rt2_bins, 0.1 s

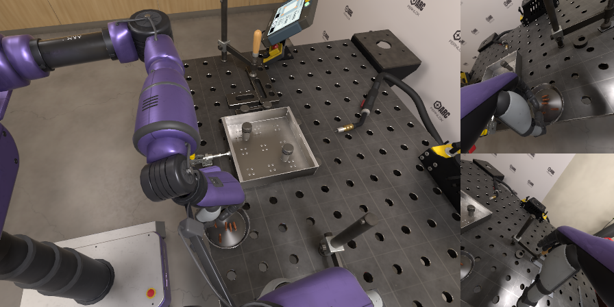R 739 -314 289, 0 0 -100, 100 0 0, 168, tips 26 -19 216, 37 182 218, 7 183 219, -22 184 213, -49 181 180. L 634 -42 50, -20 -8 -98, -92 -33 22, 2, tips 29 -62 196, 31 -103 198, 11 -76 130, -17 -71 115, -37 -68 104. Camera 606 -301 826, 14 53 -83, 97 -23 2

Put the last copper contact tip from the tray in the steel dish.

0 128 128 128 128 128 128 0 128 128 128 128 128 128 128 128 128 128 128 128 128 128 128 127 129 144 127 129 128 223 128 129 128 128 127 128 128 128 128 128 128 128 128 128 128
